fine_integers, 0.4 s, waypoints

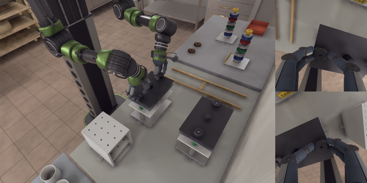R 498 -116 206, 0 0 -100, -28 -96 0, 32, tips 0 -25 144, 12 21 146, -12 26 146. L 493 51 205, 1 0 -100, 20 -98 0, 31, tips 0 24 145, 12 -27 147, -12 -22 146. Base. Camera 870 -500 800, -48 48 -73, 77 64 -9
49758,-11607,20587,-31069,4491,44,3186,0,-2516,14410,1152,2121,14570,-1151,2640,14630,49302,5115,20450,-31247,-3121,-104,3137,0,2396,14476,1152,-2672,14660,-1151,-2231,14586,0,0,0

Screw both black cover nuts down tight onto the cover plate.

49707,-11492,20556,-31056,4550,-1,4800,0,-3231,14514,1151,3374,14572,-1151,3182,14629,49473,5182,20427,-31235,-3136,-124,4892,0,3301,14475,1152,-3091,14660,-1151,-3352,14592,16,-2,3
